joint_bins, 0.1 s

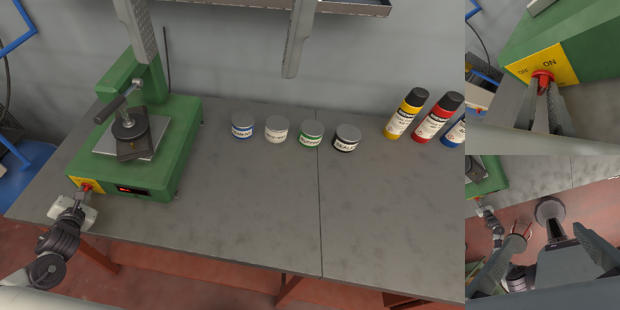R joints 170 -2 -112 92 -51 78 -163, 303 62 1507, 0 0 -100, 0 -100 0, 104. L joints -21 48 -18 86 31 -14 7, 446 553 909, 85 37 -37, 0 -71 -71, 17. Torso joints 901. Camera 127 17 1606, 61 11 -78, 18 -98 0

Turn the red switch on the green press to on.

128 128 128 128 128 128 128 255 121 129 129 135 132 127 127 133 128
